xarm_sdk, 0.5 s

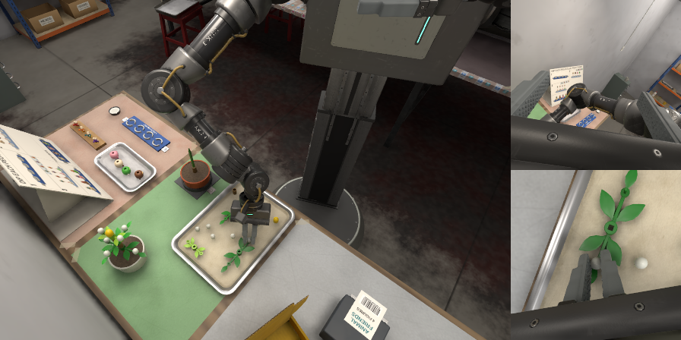R 481 -215 27, 45 7 -89, 17 -98 1, 14. L 326 -76 693, 14 -99 -7, -95 -16 27, 110. Camera 827 -96 865, -57 -16 -80, -28 96 0
right.set_servo_cartesian([480.8, -214.7, 26.7, 179.5, -27.1, 10.2])
right.set_gripper_position(104)
left.set_servo_cartesian([325.5, -75.7, 692.9, 104.7, -73.9, -6.0])
left.set_gripper_position(850)

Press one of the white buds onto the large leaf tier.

right.set_servo_cartesian([478.4, -215.1, 16.1, 177.6, -28.2, 11.5])
right.set_gripper_position(4)
left.set_servo_cartesian([325.6, -75.8, 692.9, 104.8, -73.9, -6.0])
